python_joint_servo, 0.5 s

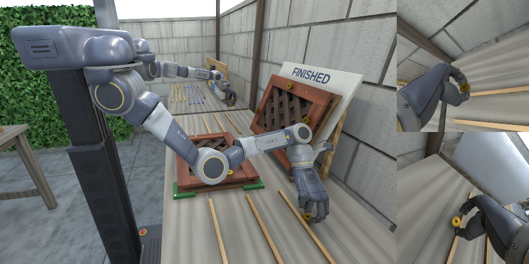R joints 11 49 -29 48 -15 -98 97, 599 -308 45, 0 0 -100, 0 -100 0, 40, tips 15 19 124, 24 75 126, 7 74 125, -9 40 66, -21 39 59. L joints 65 81 -99 48 86 -40 6, 592 575 116, 0 0 -100, -94 -34 0, 22, tips 15 -29 124, 23 -65 126, 6 -65 125, -10 -43 56, -22 -42 51. Torso joints 632. Base. Camera 221 -696 536, 9 90 -43, 99 -12 -4
right.servo_j([0.186, 0.851, -0.512, 0.838, -0.260, -1.719, 1.694])
right.gripper.move(0.040)
right.move_thumb(0.015, 0.019, 0.124)
right.move_index(0.024, 0.075, 0.126)
right.move_middle(0.007, 0.074, 0.125)
right.move_ring(-0.009, 0.040, 0.066)
right.move_little(-0.021, 0.039, 0.059)
left.servo_j([1.127, 1.416, -1.724, 0.832, 1.493, -0.705, 0.105])
left.gripper.move(0.022)
left.move_thumb(0.015, -0.029, 0.124)
left.move_index(0.023, -0.065, 0.126)
left.move_middle(0.006, -0.065, 0.125)
left.move_ring(-0.010, -0.043, 0.056)
left.move_little(-0.022, -0.042, 0.051)
torso.move(0.632)
base.move(0.000, 0.000, 0.000)

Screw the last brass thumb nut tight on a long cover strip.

right.servo_j([0.170, 0.834, -0.508, 0.764, -0.265, -1.641, 1.735])
right.move_ring(-0.010, 0.040, 0.065)
right.move_little(-0.021, 0.039, 0.058)
left.gripper.move(0.007)
left.move_thumb(0.017, -0.042, 0.120)
left.move_index(0.023, -0.056, 0.123)
left.move_middle(0.006, -0.061, 0.124)
left.move_little(-0.021, -0.041, 0.051)
